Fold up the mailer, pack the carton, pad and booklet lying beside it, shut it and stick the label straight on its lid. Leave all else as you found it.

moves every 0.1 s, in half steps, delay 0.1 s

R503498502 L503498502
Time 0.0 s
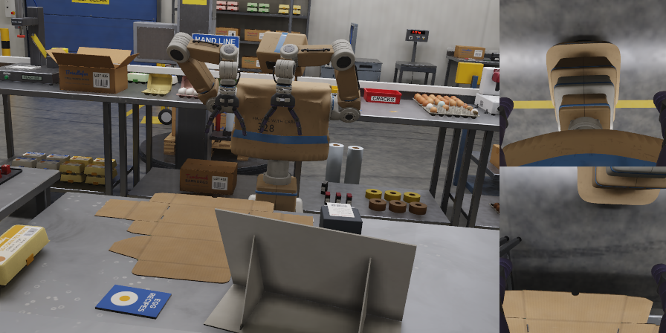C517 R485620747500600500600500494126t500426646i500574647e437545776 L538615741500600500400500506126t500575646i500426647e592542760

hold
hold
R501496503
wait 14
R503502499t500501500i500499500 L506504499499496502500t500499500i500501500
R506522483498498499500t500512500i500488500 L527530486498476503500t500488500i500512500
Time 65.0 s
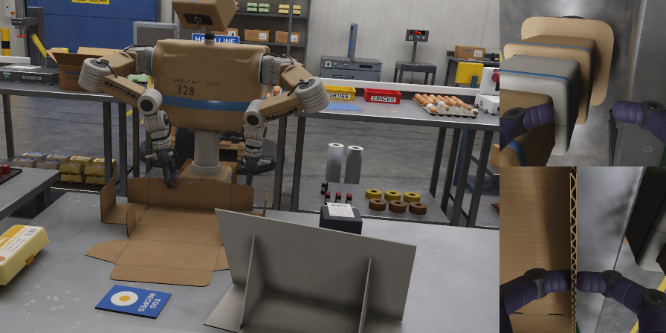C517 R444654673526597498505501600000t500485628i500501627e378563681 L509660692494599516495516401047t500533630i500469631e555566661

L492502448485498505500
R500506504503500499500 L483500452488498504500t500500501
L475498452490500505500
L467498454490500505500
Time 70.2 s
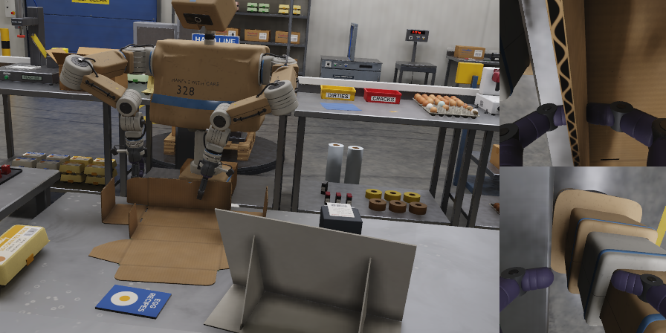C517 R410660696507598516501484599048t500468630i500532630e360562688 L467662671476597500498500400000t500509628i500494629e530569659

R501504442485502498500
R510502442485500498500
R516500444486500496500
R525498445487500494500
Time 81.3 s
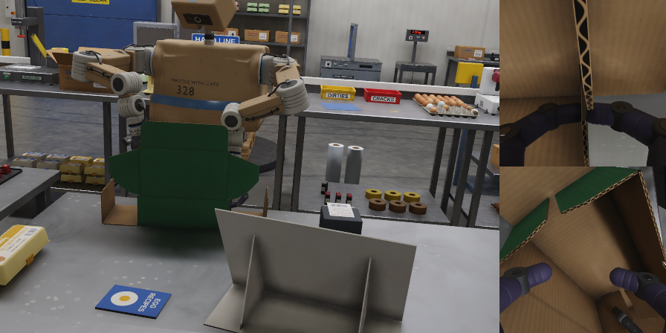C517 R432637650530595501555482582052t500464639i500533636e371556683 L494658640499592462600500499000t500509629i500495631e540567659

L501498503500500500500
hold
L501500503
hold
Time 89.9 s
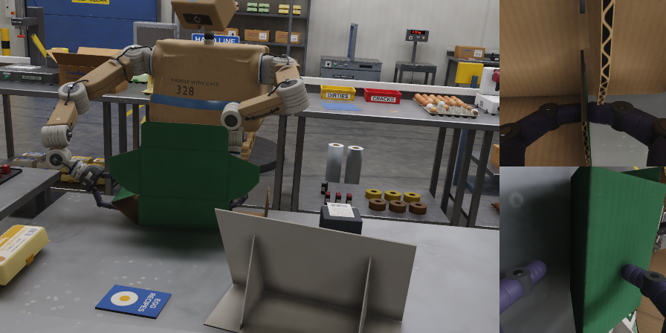C517 R407655650586551498551414498067t500459643i500543644e354586700 L494658639500593463600500499000t500510630i500495631e540567659

R544448501499500516500i500500501
R553456502501500522500i500501500
R558464501501500524500
R557474500500500523500
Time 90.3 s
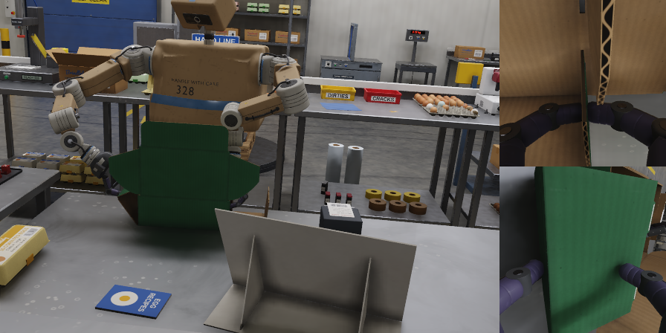C517 R416646650580560498560420498069t500456644i500542644e349584703 L493658639500593463600500499000t500510630i500495631e540567659

R551482501499498521500
R544492501501498517500
R538498502501500514500t500502500
R522498502t500503499
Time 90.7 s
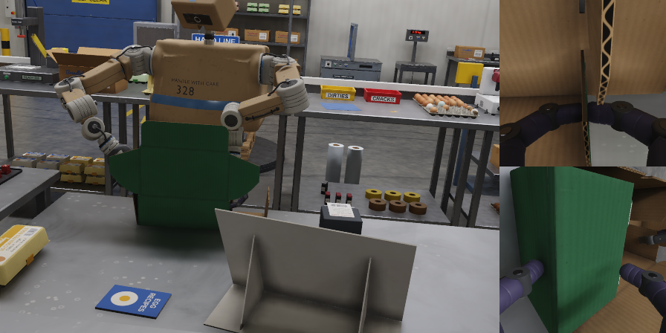C517 R426643649569572499572431498070t500456644i500542644e353582698 L493658639500593463600500498000t500510630i500495631e539567659

R508496502501500503500
R503496502
hold
R503498502499500502500i500494492
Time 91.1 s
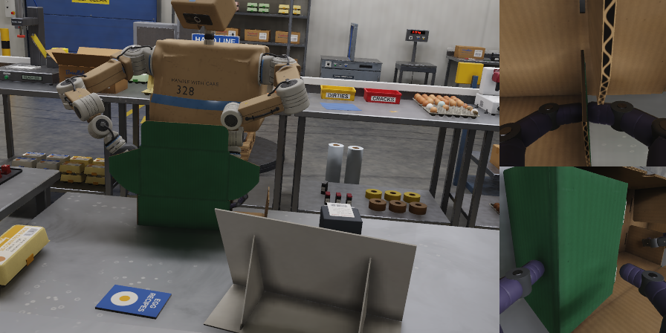C517 R429643649567575499575433498069t500456643i500542644e355581697 L493658639500593463600500498000t500510630i500495631e539567659

R507500504499500509500t500502500i500488487
R511504505500500519500i500489488
R511512505501500524500i500490493
R510520504502500527500i500491498
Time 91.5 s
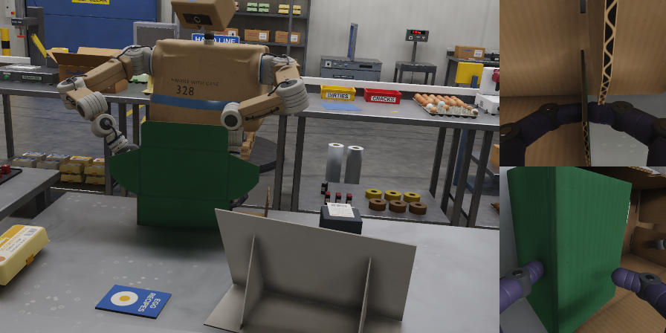C517 R429644650561579499579439498058t500456643i500531633e357580695 L493658639500593463600500498000t500510630i500495631e540567659

R507528504501500529500t500501500i500487499
R505530503499500528500i500488500
R503532502501500529500i500488500
R501532503501500529500t500510496i500498498
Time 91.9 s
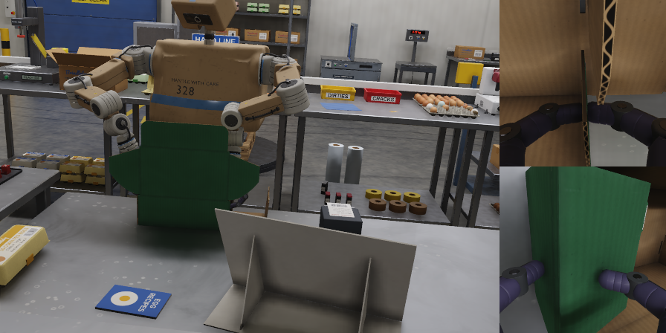C517 R430649650544590499590456498046t500457643i500519631e364579690 L494658639500593463600500498000t500510630i500495631e539567659

R498530503501500529500i500502498e548486475
R495528504501500529500t500512491i500499498e551480475
R494524501499500528500t500507492i500495499e549476478
R494520501499500525500i500493498e549482481
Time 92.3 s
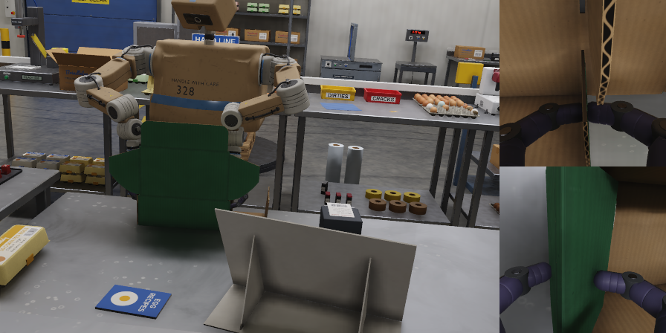C517 R429656650527596500596473497035t500465639i500517629e374576685 L494658639500593463600500498000t500510630i500495630e539567659

R493518503501500522500i500494498e546488486
R491520504502500520500t500502498i500493497
R488518504501500517500t500502499i500493497
R486516503499500516500t500504498i500494499
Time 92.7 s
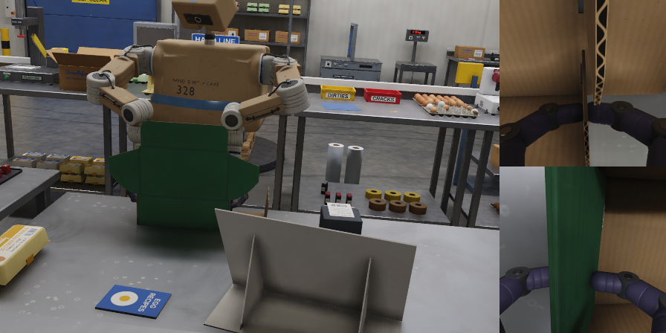C517 R428661650509600500600491497026t500470632i500513627e384573681 L494658640499593463600500498000t500510630i500495630e539567659

R485514505500500512500t500508496i500489498e525494494
R485510505500500507500i500489498e515492495
R485508505t500507498i500487497
R488506504t500506499i500487496
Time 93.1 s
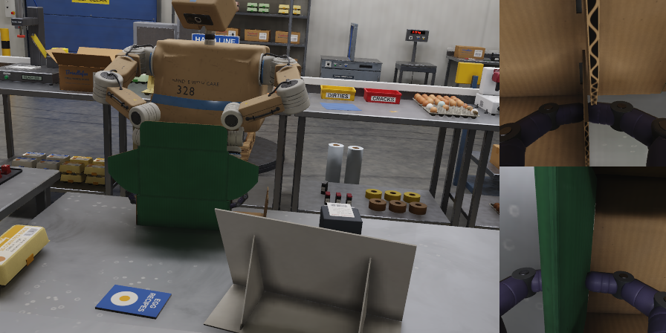C517 R426664650500600500600500498015t500477628i500508627e389572680 L493658640499593463600500498000t500509630i500495630e539567659

R485506505t500506499i500487495
R485506505t500505499i500487494
Ri500487493
R488506504t500504500i500487493
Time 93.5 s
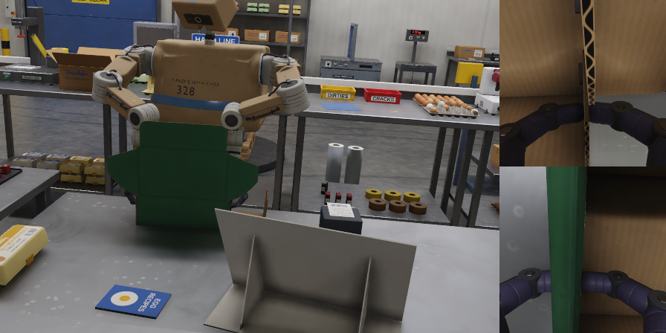C517 R425664650500600500600500498007t500481627i500505627e388572681 L493658640499593463600500498000t500509630i500495630e539567659

Rt500506499i500484492
Rt500507499i500484492
Rt500505500i500485493
Rt500503500i500487494
Rt500501501i500490496
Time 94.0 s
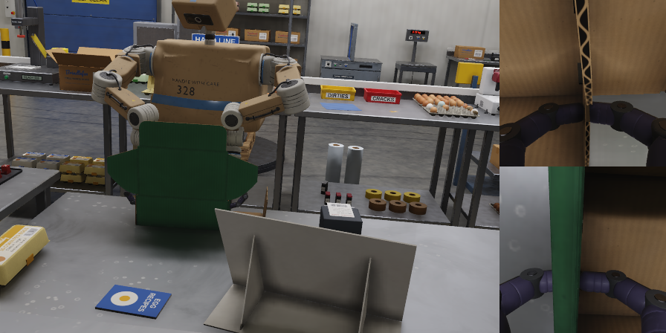C517 R424664650500600500600500498005t500482628i500503627e387572681 L493658640499593463600500498000t500510630i500495630e539567659

R495510504500500496500t500500501i500491496
R500514504499500490500t500499501i500492496
R501516506500502488500i500493497
R501516506501500491500i500495498
R500516504i500496499
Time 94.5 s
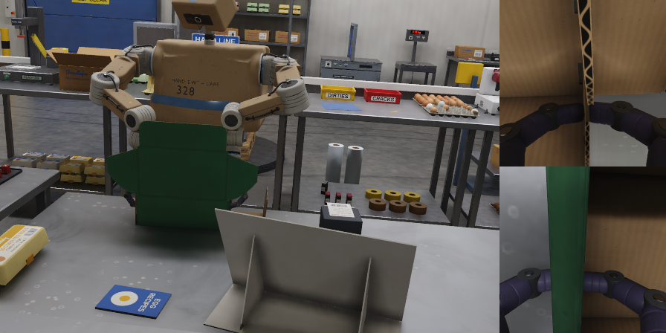C517 R425666650505600500600495497006t500480630i500502627e385574681 L493658640499593463600500498000t500509630i500495630e539567658

R500516504499500497500i500497500
R500520504i500498500
R500524504t500502499i500499501
R499530506
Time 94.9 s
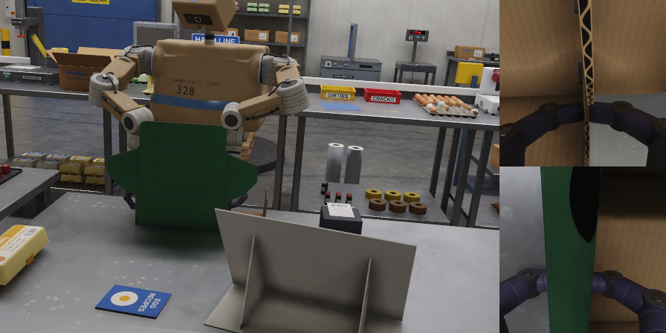C517 R425668650506600499600494497005t500479630i500501627e385575682 L493658640499593463600500498000t500509630i500495631e539567659

R499532506
R499530506
R499526506i500499500
R499514506
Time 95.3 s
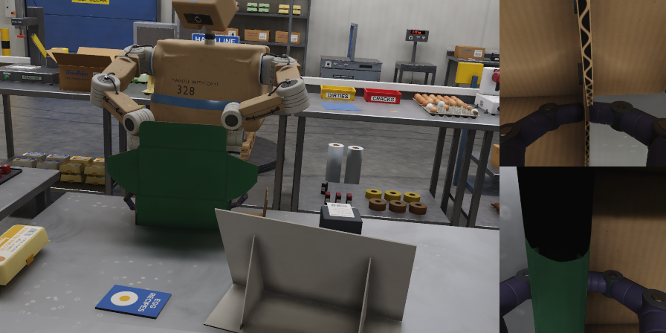C517 R425669649505600499600495497006t500479629i500501628e386575682 L493658640499593463600500498000t500509630i500495631e539567659

R499502506
R499502506i500499500
hold
R499502506
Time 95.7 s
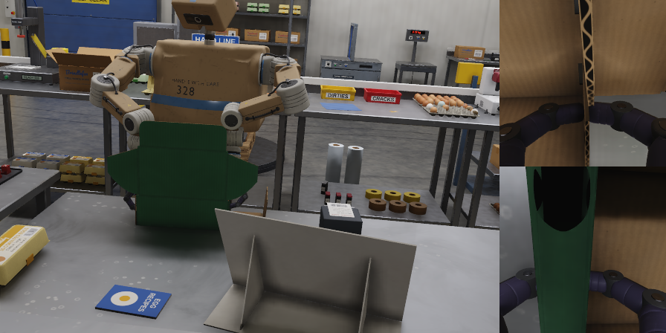C517 R425668650505600499600495497006t500479629i500502629e385575682 L493658640499593463600500498000t500509630i500495630e539567659

hold
Rt500503499i500497498 L502500501t500491495i500518486
Rt500507497i500491494 L502494501t500497499i500507496
Rt500512494i500486489 L502488501t500501500i500499500
Rt500512494i500485489 L502484501t500503500i500497500
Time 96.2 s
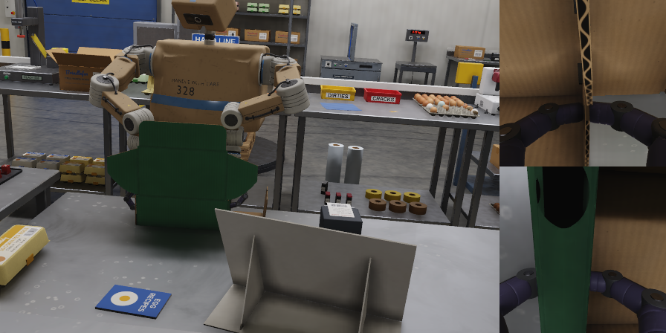C517 R425668650506600500600494497005t500480629i500501628e385575682 L493657639499593463600500498000t500510630i500495631e539567658

Rt500515493i500482488 L501476506502500501500t500505500i500495499e502472497
L507450516510502506500t500517499i500481499e522446499
L519428526519504512500t500523503i500471504e562436503
L558430528527506521500t500520505i500475505
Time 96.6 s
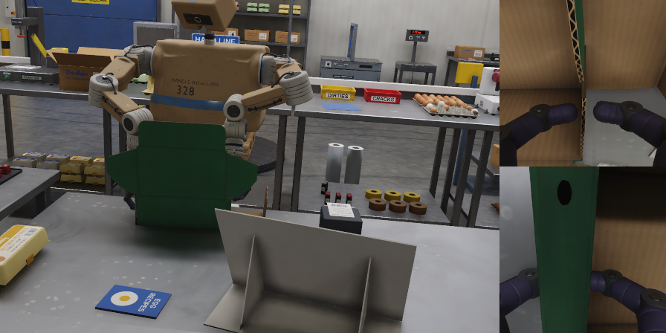C517 R425668650506600500600494497004t500480630i500501629e385575682 L494650641496594467600503497021t500521630i500484631e541560658

L595442525532508532500i500485504
R501504506 L620460519533508539500
L630478514531508540500
L636502508526506542500
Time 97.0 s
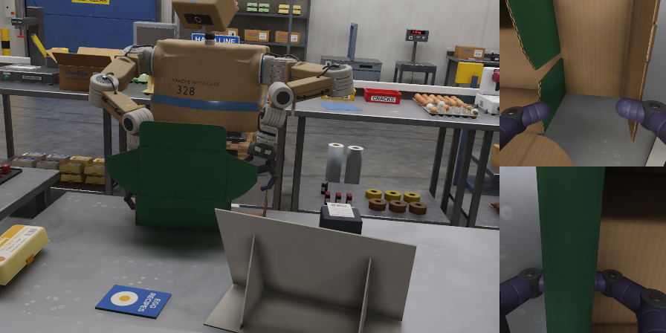C517 R425668650506600500600494497004t500481630i500501629e385575682 L514639647473596489596527495056t500537635i500464635e576554670

L630522502519504542500
L615550500513502541500
L592572500509502536500
L550588503502502527500
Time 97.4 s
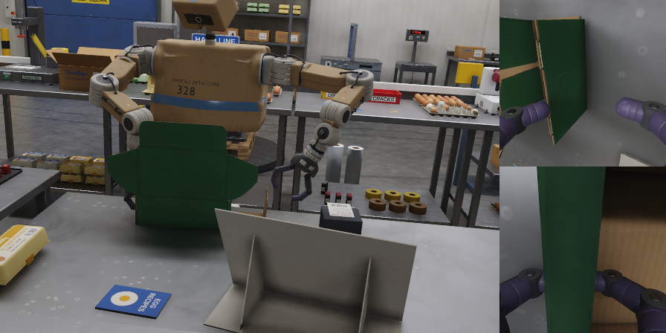C517 R425668650506600500600494497004t500480630i500501629e384575682 L540647647445584501584555498056t500537635i500464636e597560692

L508588502498500518500
L491556504
L493518503
L496500502500500500500
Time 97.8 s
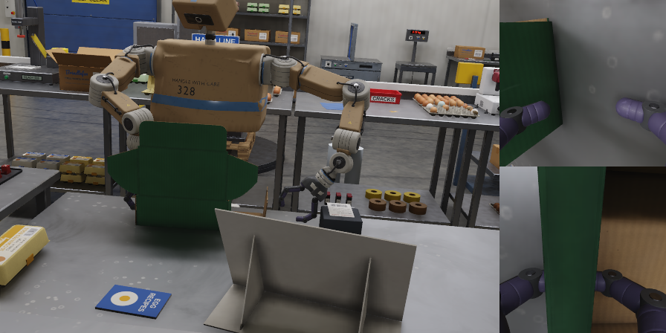C517 R425668650506600500600494497004t500481630i500501629e384575682 L543662647436577502577564498056t500537635i500464636e595569690

hold
hold
hold
hold
L497494501
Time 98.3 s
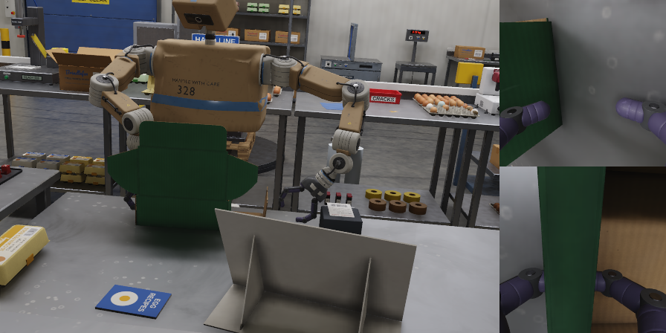C517 R425668650506600500600494497004t500481630i500501629e384575682 L543662647436577502577564498056t500537635i500464636e595570690

L496494500
hold
hold
hold
L466506502500500504500
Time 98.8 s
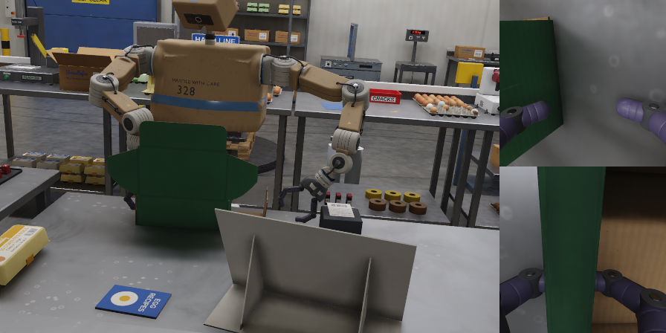C517 R425668650506600500600494497004t500481630i500501629e384575682 L543661647436577502577564498056t500537635i500464636e595569690

L433516501500500512500
L422512504499500516500
L424504505501500517500
L430500506502500513500
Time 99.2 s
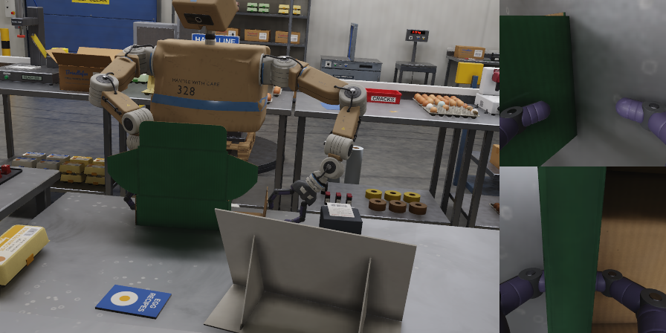C517 R425668650506600500600494497004t500481630i500501629e384575682 L532664647431572503572569498056t500537635i500464636e592574688

L438502506500498507500
L449502506500498504500e485510486
L461502506500500504500i500500501
L471500506
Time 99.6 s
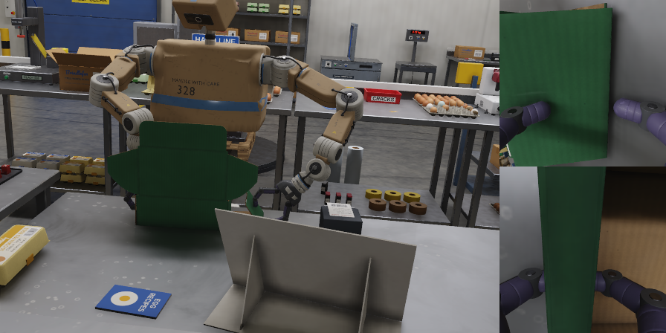C517 R425668650506600500600494497004t500480630i500501629e384575682 L519663647427568502568573498054t500535635i500464635e589576685

L476496504t500503501
L481486505i500499501
L482472506
L481460505t500495500
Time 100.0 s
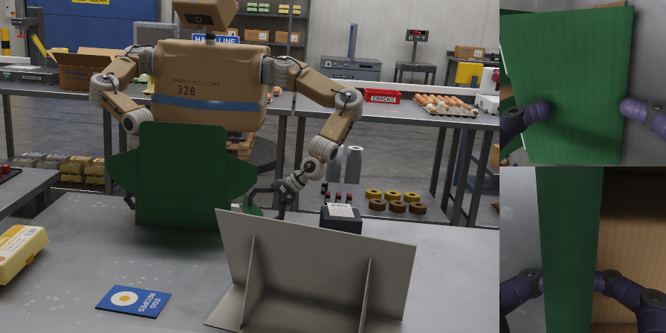C517 R425668650506600500600494497004t500480630i500501629e384575682 L516662647427569502569573498060t500542636i500465636e588576684

L477452503t500493500
L470448503t500491500
L463444503t500490499i500500499
L453446504t500489499
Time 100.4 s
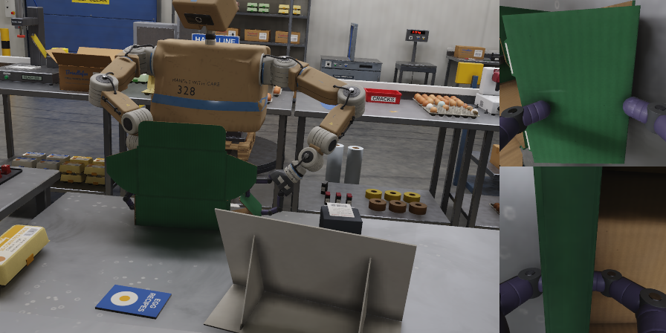C517 R424668650506600500600494497004t500480630i500500629e384575682 L513654648427569502569573499062t500543636i500464637e591572685

L445448506t500490500
L438454506t500493501
L436460505t500498502
L439468504t500502502
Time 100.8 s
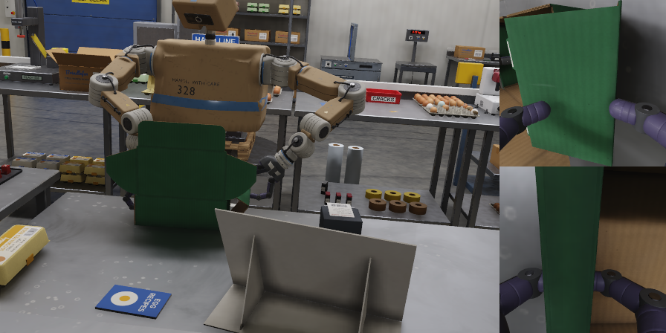C517 R424668650506600500600494497004t500480630i500500629e384575682 L504643648427568502568573498049t500530633i500464636e590569684

L443476505t500504502
L457484504t500504502
L475488503t500504501e484494483
Lt500504500
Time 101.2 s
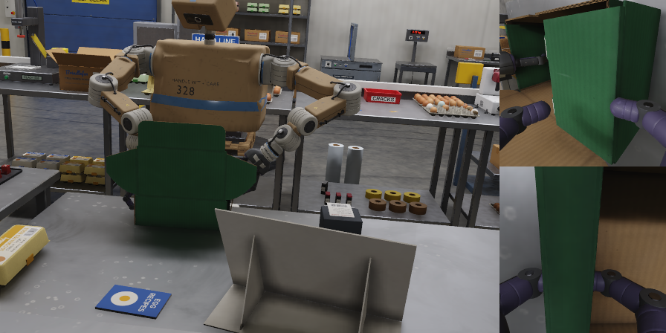C517 R424668650506600500600494497004t500480630i500500629e384575682 L492638648426567503567574498052t500533636i500464636e585570679

L503498502
L534508502t500502499
L563518501t500502500
L575534499t500503500
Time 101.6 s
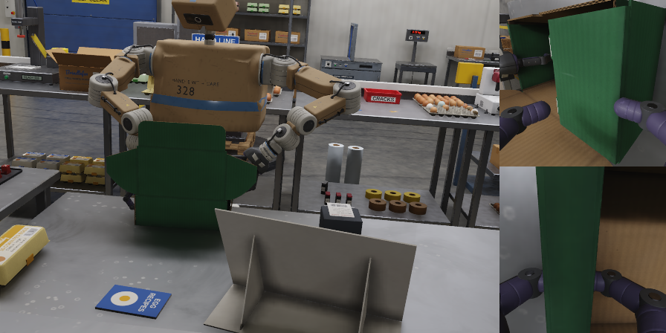C517 R424668650506600500600494497004t500480630i500500629e384575682 L494638648426567502567574498054t500535635i500464636e586568680

L575546499
L571558499
L564562499
L573546500500500504500
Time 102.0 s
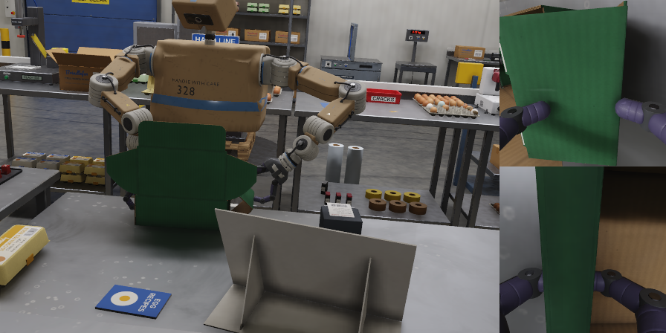C517 R424668650506600500600494497004t500480630i500500629e384575682 L510647648426567503567574498056t500537634i500464636e591570686

L582528501500500507500t500500501
L577532500
L563540501t500499500
L535526500t500499500
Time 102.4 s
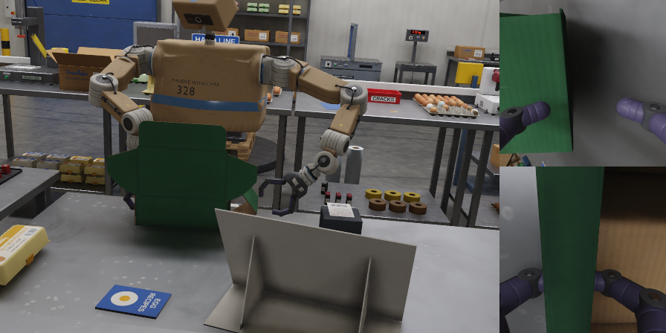C517 R425668650506600500600494497004t500480630i500501629e384575682 L526656647424564503564577498057t500538635i500464636e593573689

L511508502
hold
hold
L470500503499500509500t500504506i500494508
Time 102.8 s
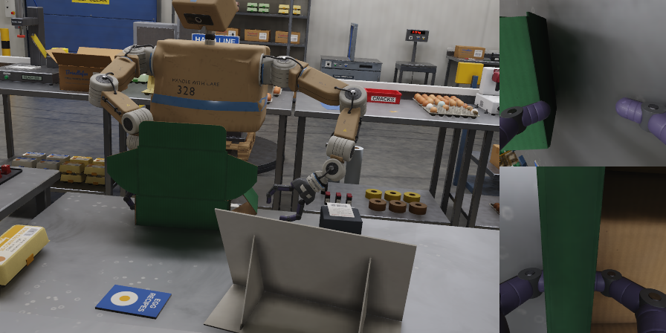C517 R425668650506600500600494497004t500480630i500501629e384575682 L531660647424564503564576498056t500537635i500464636e593574689

L441504504499500516500t500506508
L431502505502500515500
L434496504500500512500
L434488504500500512500i500500502e482516487
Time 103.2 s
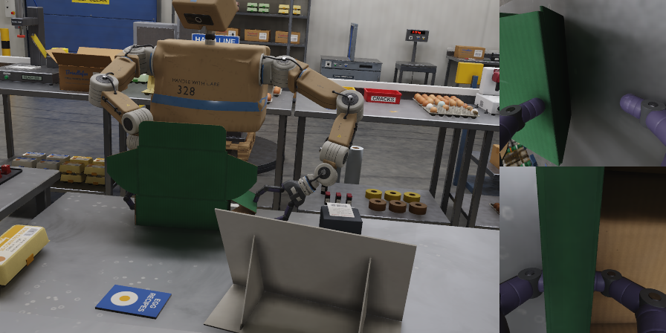C517 R425668650506600500600494497004t500480630i500500629e384575682 L520660647418557503557582499069t500543643i500457643e590578688

L441480504501498510500i500503502e487506487
L450464502e497494493
L460450501i500504501e503484495
L460444501500500493500i500503501
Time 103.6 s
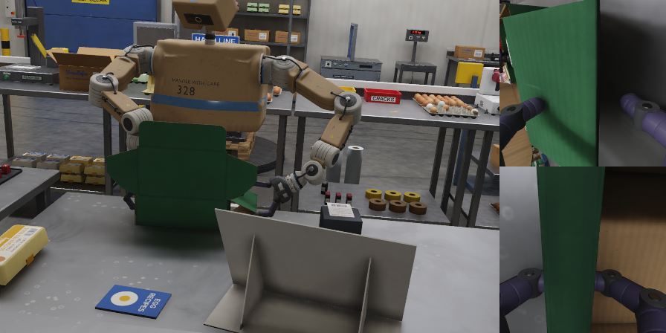C517 R425668650506600500600494497004t500480630i500501629e384575682 L509655647414551503551586499068t500543643i500458644e589579686

L456448503499500486500i500501500
L450456505499502478500i500500499
L443464505500502474500t500499500i500499499
L446476504499500476500
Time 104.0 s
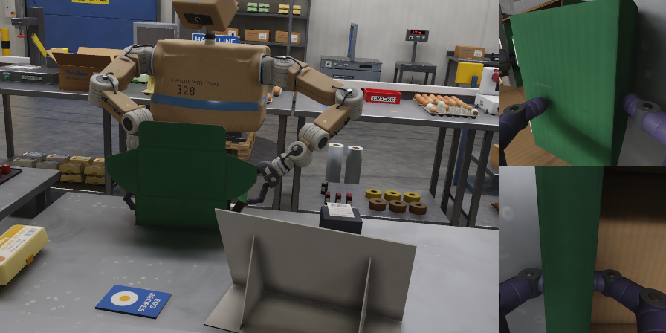C517 R425668650506600500600494497004t500480630i500501629e384575682 L499645647421561503561579499068t500544643i500459644e588574683

L449482504497500477500t500498500
L456490503498500480500
L463496503499500486500t500497500
L477498503500500493500
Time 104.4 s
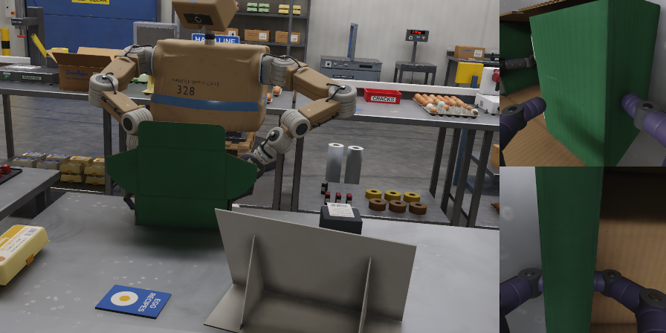C517 R425668650506600500600494497004t500480630i500501629e384575682 L490643648431572502572569498069t500544643i500458644e581571676

hold
Lt500495500
hold
L493498503500500500500t500496499i500506492
L491502504498502492500t500497500i500512487
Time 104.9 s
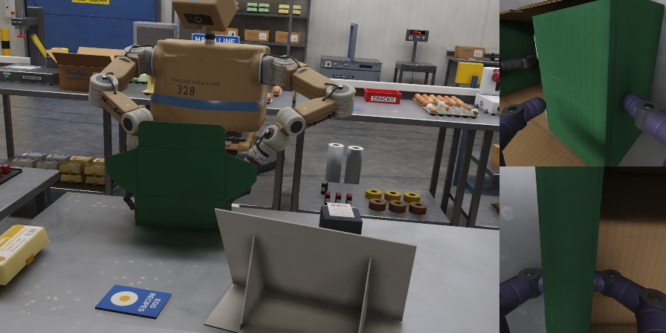C517 R425668650506600500600494497004t500480630i500501629e384575682 L488643647434575502575566498070t500545643i500458644e579571674

L486506503499502483500t500497500i500511489
L486512503500500477500t500497500i500510493
L488520504500500474500i500509498
L489528503498502473500i500513499e443488467
